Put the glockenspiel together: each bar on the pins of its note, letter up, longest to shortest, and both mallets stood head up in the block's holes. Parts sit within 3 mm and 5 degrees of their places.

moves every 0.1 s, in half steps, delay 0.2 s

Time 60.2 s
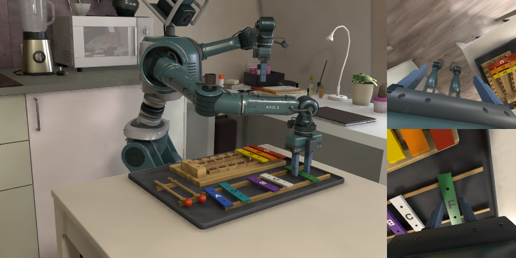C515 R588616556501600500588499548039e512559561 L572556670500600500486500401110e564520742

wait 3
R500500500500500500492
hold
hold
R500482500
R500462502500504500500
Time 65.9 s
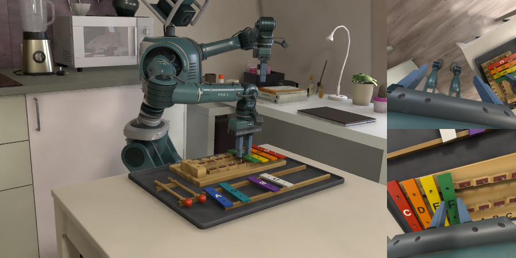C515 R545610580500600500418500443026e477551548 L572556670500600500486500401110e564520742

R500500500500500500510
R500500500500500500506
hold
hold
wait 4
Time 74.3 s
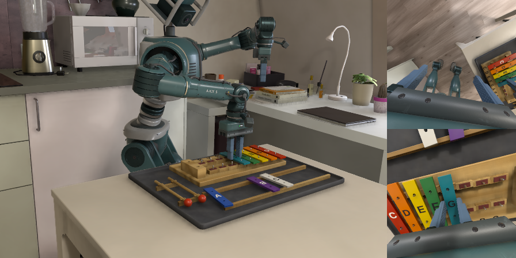C515 R537610575500600500418500443026e468543548 L572556670500600500486500401110e564520742

R500498500500500500510
R500500500500500500507
R500500500
hold
hold
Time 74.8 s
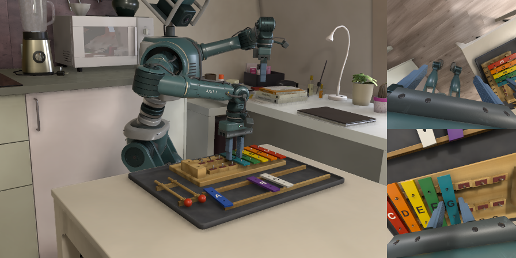C515 R536611574500600500418500443035e467543548 L572556670500600500486500401110e564520742

hold
R502482500
R501464496500500498506
R495454472
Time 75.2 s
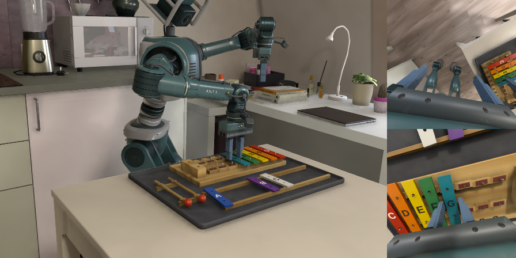C515 R537610575500600500418500443033e467543548 L572556670500600500486500401110e564520742

R486456443500504500500
R479474418500506500500e461464507
R475492403500508500500
R473502396500508500500
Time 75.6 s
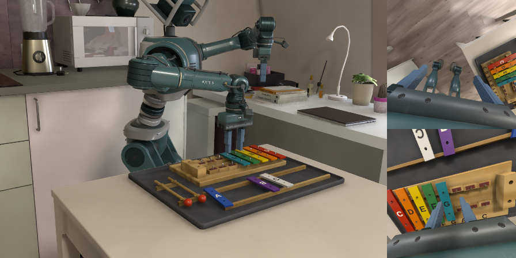C515 R535601567501600500417501444039e463537548 L572556670500600500486500401110e564520742

R471504394500508502500
R473504394500508502500
R475504395500508500500
R473504394500508500500
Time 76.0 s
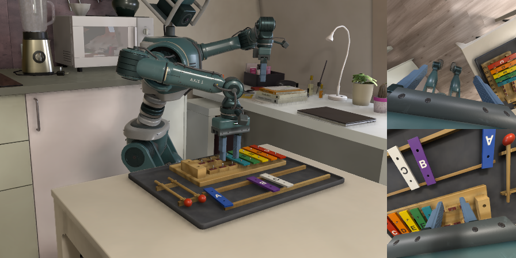C515 R529601544500600500414500449039e456531550 L572556670500600500486500401110e564520742

R472504398500506500500
R475504403498506500500
R477508412498506501500
R482520432
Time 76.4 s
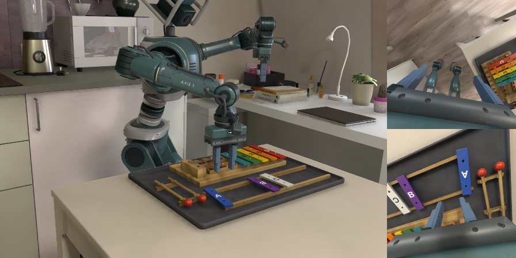C515 R523602522501600501411501454039e455530550 L572556670500600500486500401110e564520742

R488530451500504500500
R494532474
R498526491
R500516500
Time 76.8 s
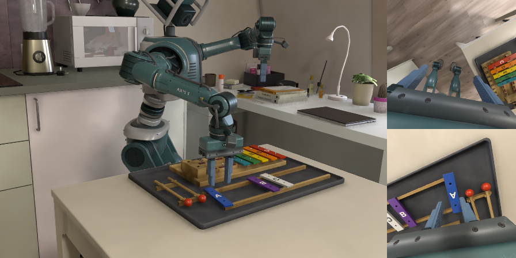C515 R519607508500600501410500457039e458533549 L572556670500600500486500401110e564520742

hold
hold
hold
hold
hold
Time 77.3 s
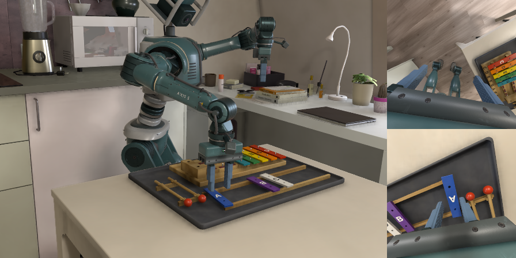C515 R519610508500600500410500457039e459535549 L572556670500600500486500401110e564520742

hold
R498508500
R497516497
R497522497
R499520498
R500518500
R500514500
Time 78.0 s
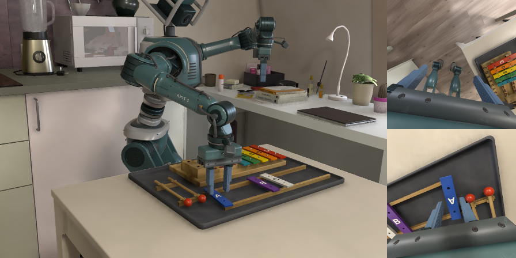C515 R519612508500600500410500457039e460535549 L572556670500600500486500401110e564520742

R500508500
hold
hold
R500500500500498500482
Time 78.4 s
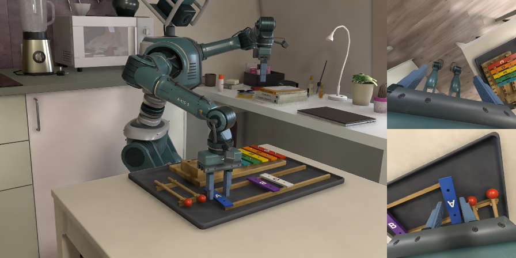C515 R519615507500600500410500457039e460536549 L572556670500600500486500401110e564520742

hold
hold
hold
hold
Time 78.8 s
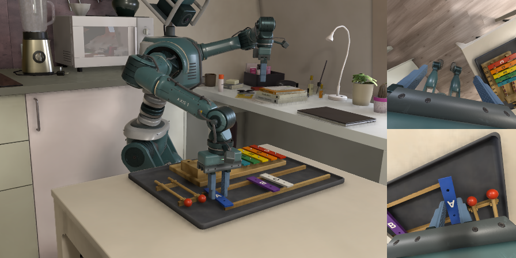C515 R519615508500600500410500456027e460536549 L572556670500600500486500401110e564520742

R500500500500500500492
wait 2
R500482500
R500462502500498500500
R501446511500484500500
R504442524500464500500
R506454534500446500500
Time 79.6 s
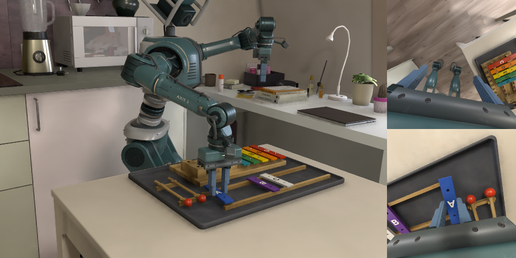C515 R519612508500600500410500456026e459535549 L572556670500600500486500401110e564520742

R506474541500434500500
R508490543500430500500
R507496545500428500500
R507500545502428500500
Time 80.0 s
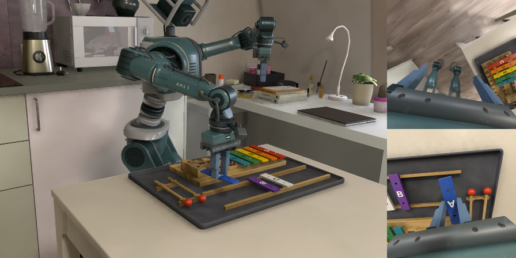C515 R520602514500600500432500426026e456530550 L572556670500600500486500401110e564520742

R507500545502428500500e491502502
R507500545500426500500
R507500545500428500500
R507500547500428500500
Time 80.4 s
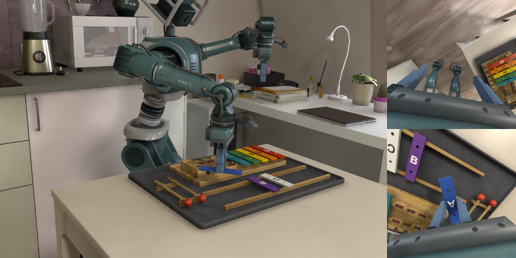C515 R521602523500600500473500404026e453529551 L572556670500600500486500401110e564520742

R509500546502428500500
R507500545502428500500
R507500545500428500500
R507500545500428500500
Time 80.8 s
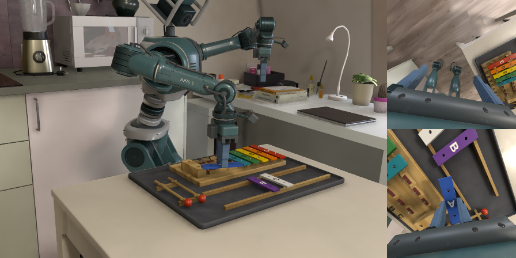C515 R523602534500600500533500406026e452528551 L572556670500600500486500401110e564520742

R507500545500426500500
R508500543500428500500
R507500545500430500500
R507500545502430500500
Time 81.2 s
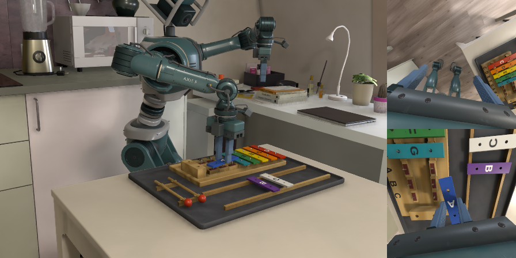C515 R524602542500600500573500431026e452528551 L572556670500600500486500401110e564520742

R507500545502428500500
R507500545500426498500
R507500545500428498500
R507502545500428500500
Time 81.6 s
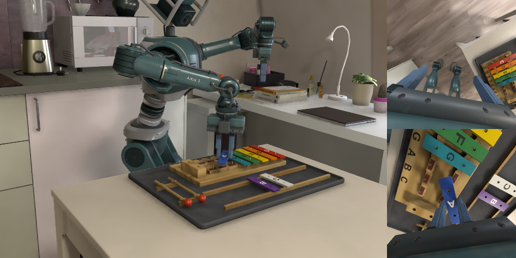C515 R526602553500600500599500485026e453529551 L572556670500600500486500401110e564520742

R507504545500430500500
R509510546502440500500
R508514543502454500500
R505520528500476500500
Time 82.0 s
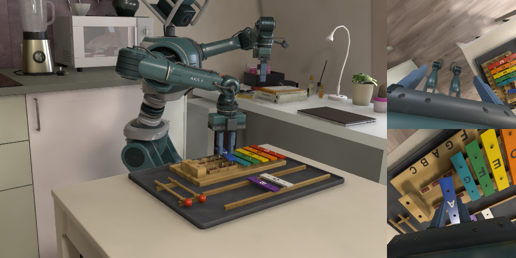C515 R528602563501600500593500537026e455531550 L572556670500600500486500401110e564520742

R501524513500490498500
R500516502
R500506500500500500500
hold
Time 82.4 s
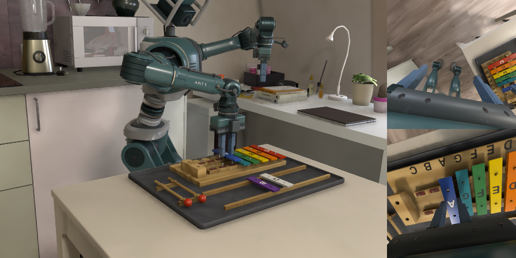C515 R529606569501600500582499557026e459534549 L572556670500600500486500401110e564520742

R500500500
hold
hold
hold
R500502500
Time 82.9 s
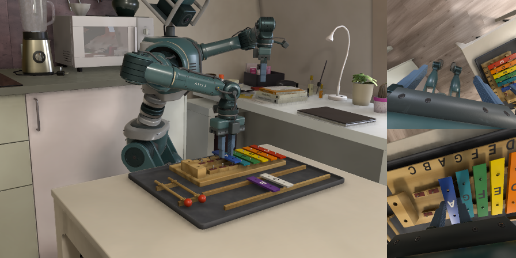C515 R529607569501600500582499557026e459534549 L572556670500600500486500401110e564520742

R498504500
R498506500
R498508500
R500512500
R500512500
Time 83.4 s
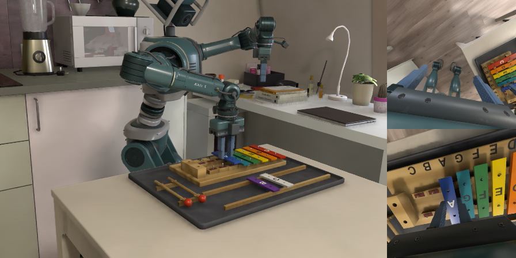C515 R529608569501600500582499557026e459534549 L572556670500600500486500401110e564520742

R500510500
hold
hold
R500500500
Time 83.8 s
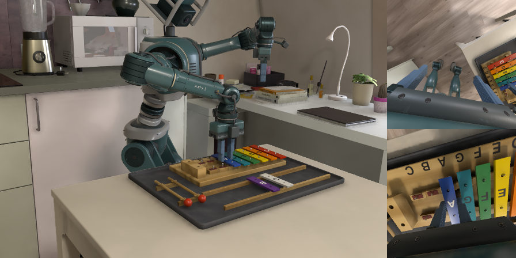C515 R529610569501600500582499557026e459534549 L572556670500600500486500401110e564520742

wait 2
R500500500500500500510
R500500500500500500507
hold
R503500503
hold
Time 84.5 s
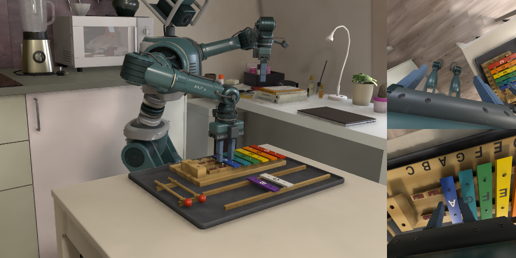C515 R528611569501600500582500557036e459534549 L572556670500600500486500401110e564520742

hold
R502482500
R505464497500500500506
R518454478
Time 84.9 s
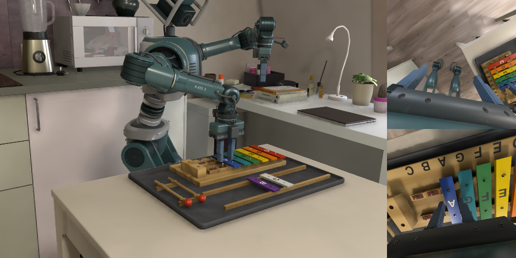C515 R529610569500600500582500557033e459534549 L572556670500600500486500401110e564520742

R533458451
R549476430
R559494416
R562504411
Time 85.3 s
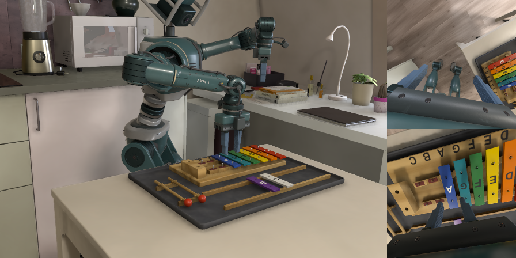C515 R534601562501600500582499557039e460535549 L572556670500600500486500401110e564520742

R560506412
R559508416
R552512426e555532502
R542520441e548524504
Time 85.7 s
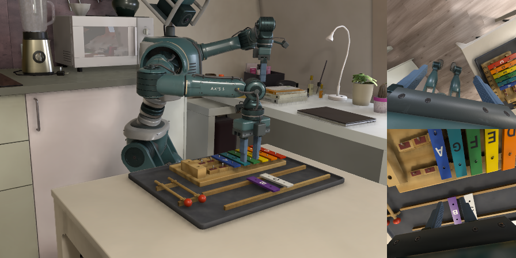C515 R546602544500600501582499557039e470544548 L572556670500600500486500401110e564520742

R530528456
R514534477
R504528491
R500516500
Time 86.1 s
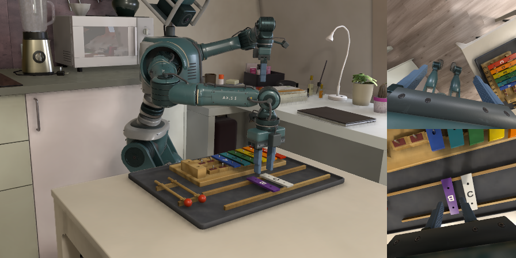C515 R554607533500600501582499557039e480550548 L572556670500600500486500401110e564520742

hold
hold
R500500500
hold
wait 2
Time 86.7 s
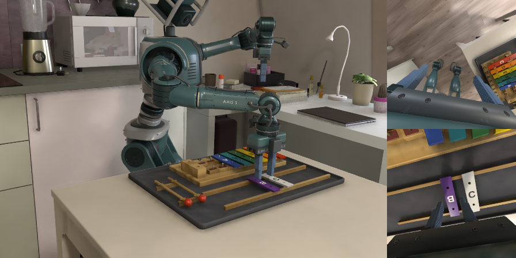C515 R554610532500600500582500557039e481551549 L572556670500600500486500401110e564520742

R498508500
R496518501
R496522501
R498522501
R500520500
R502516500
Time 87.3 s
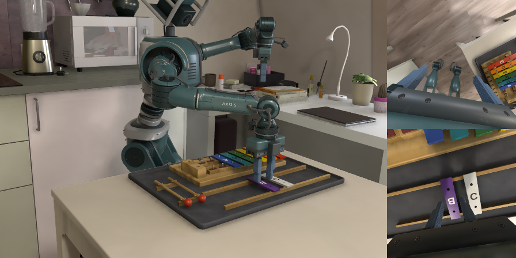C515 R554613532500600500582500557039e480551549 L572556670500600500486500401110e564520742

hold
hold
R498500500500500500482
hold
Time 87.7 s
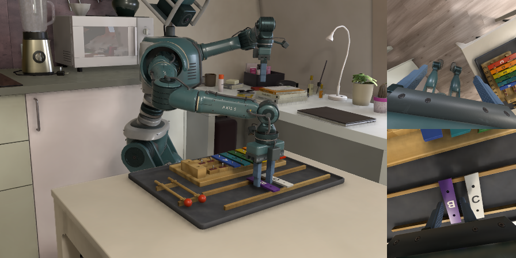C515 R554616532500600500582500557039e481552549 L572556670500600500486500401110e564520742

hold
hold
hold
R500500500500500500492
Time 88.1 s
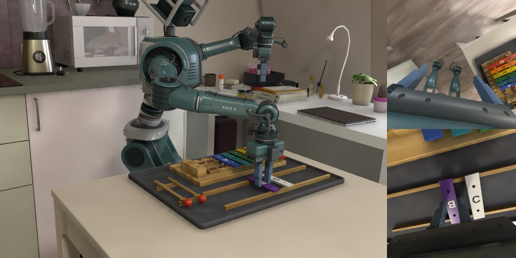C515 R554616532500600500582500557026e480552549 L572556670500600500486500401110e564520742

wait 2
R500482500
R500460502
R488440514
R472432528
R446450548
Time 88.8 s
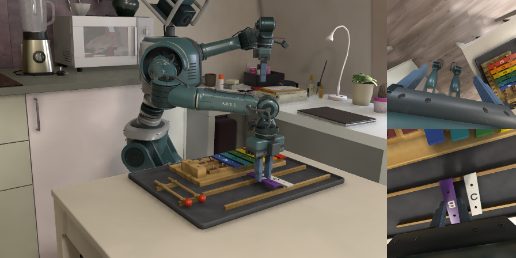C515 R553610533500600500582500557026e480551549 L572556670500600500486500401110e564520742

R429476569
R421494577
R420500579
R423502575
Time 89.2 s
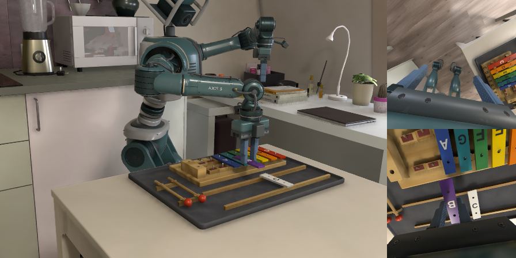C515 R542602544501600499582500557026e468542548 L572556670500600500486500401110e564520742

R428504571
R440510557
R454518544
R475524525
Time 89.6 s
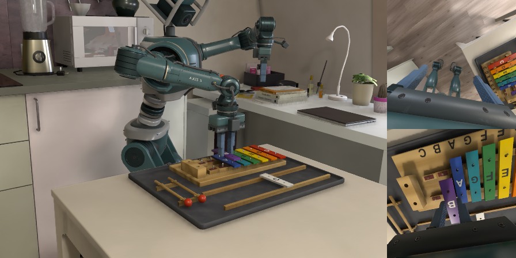C515 R526602560501600500582500557026e454530551 L572556670500600500486500401110e564520742

R489526510
R498516501
hold
hold
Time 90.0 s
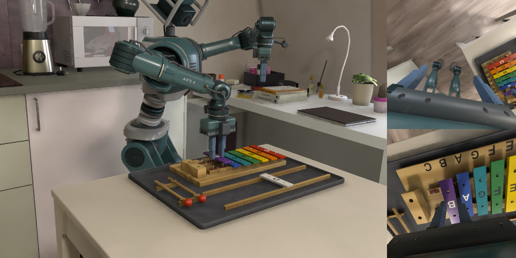C515 R521607564501600500582499557026e451526552 L572556670500600500486500401110e564520742

R500500500
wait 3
R502504500
R502508500
R502508500
R500508500
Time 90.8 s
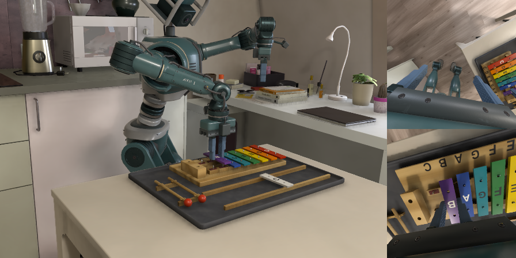C515 R521607564501600500582499557026e451526552 L572556670500600500486500401110e564520742

R500510500
R500512500
R500508500
R500504500
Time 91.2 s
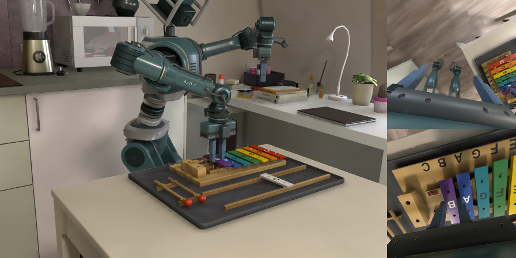C515 R521609564501600500582499557026e452527552 L572556670500600500486500401110e564520742

hold
hold
R500500500
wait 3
R500500500500500500510
R500500500500500500507
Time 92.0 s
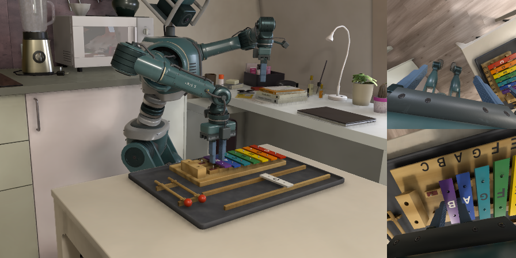C515 R521610564501600500582499557026e452527552 L572556670500600500486500401110e564520742

hold
hold
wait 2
R500486500
R503472497500500500506
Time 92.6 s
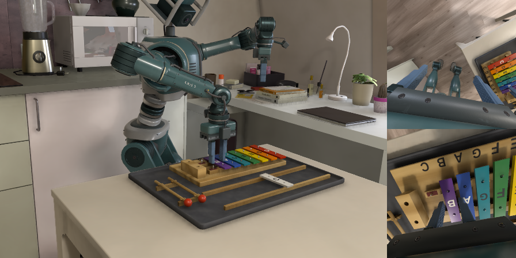C515 R521610564501600500582499557033e452527552 L572556670500600500486500401110e564520742

R519460488
R541458477
R565474465500498500500
R581492457500496500500
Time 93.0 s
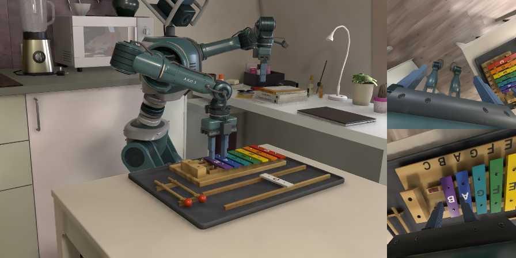C515 R522606564501600500582500557039e452527552 L572556670500600500486500401110e564520742

R588502452
R591502451500496500500
R591504451498496500500
R588506452498496500500
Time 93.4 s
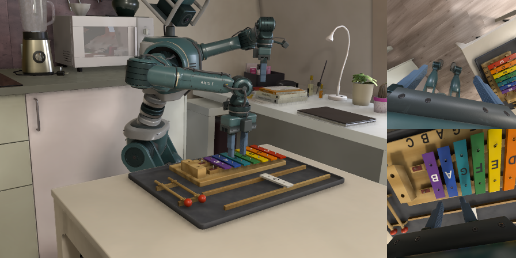C515 R539602555500600501581499558039e464539548 L572556670500600500486500401110e564520742

R581508457
R572510461498498500500
R555520469
R536530478
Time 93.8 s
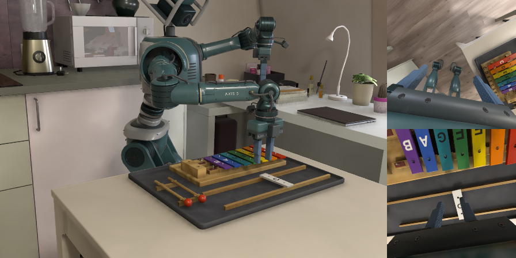C515 R557603545500600501580499561039e482552549 L572556670500600500486500401110e564520742

R518530488
R507526496499498498500
hold
hold
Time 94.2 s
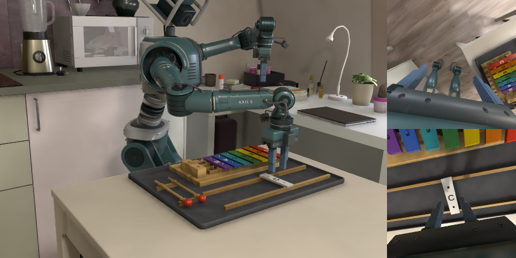C515 R565607540500600501579500561039e491557552 L572556670500600500486500401110e564520742

R498500500
hold
hold
hold
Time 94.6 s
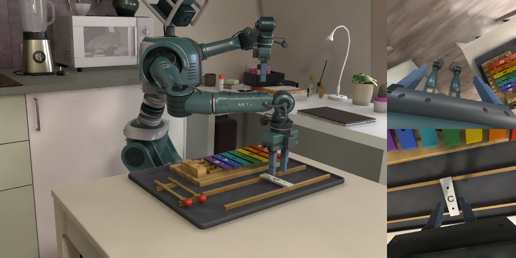C515 R566610540501600500579499562039e491558552 L572556670500600500486500401110e564520742

hold
R500508500
R498516500
R498522500
R498522500e498500500
R500520502e498498500
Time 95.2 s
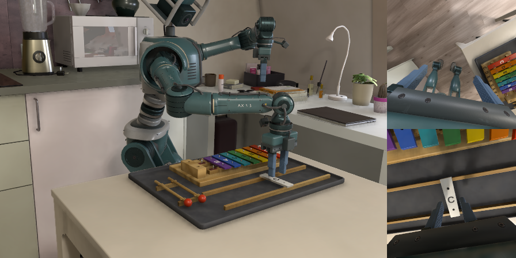C515 R565611540501600500579499562039e491558552 L572556670500600500486500401110e564520742

R500512500500502500500
R500508500
hold
hold
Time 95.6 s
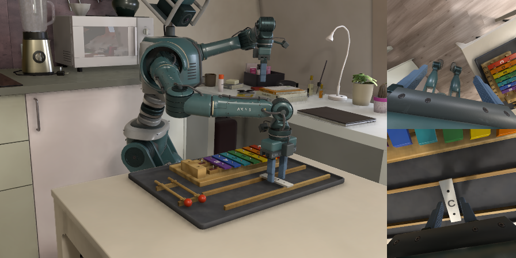C515 R565615540501600500579500561039e490558552 L572556670500600500486500401110e564520742

R500500500500500500482
hold
hold
hold
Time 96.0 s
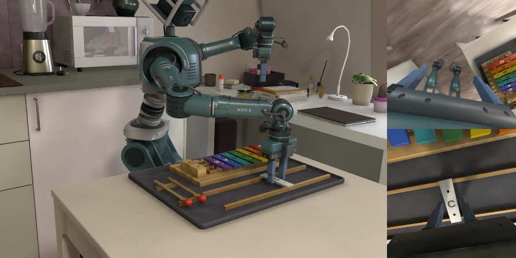C515 R565616540500600500579500561033e491558552 L572556670500600500486500401110e564520742

hold
hold
R500482500500500500492
R498462500500502500500
R491446502500516500500
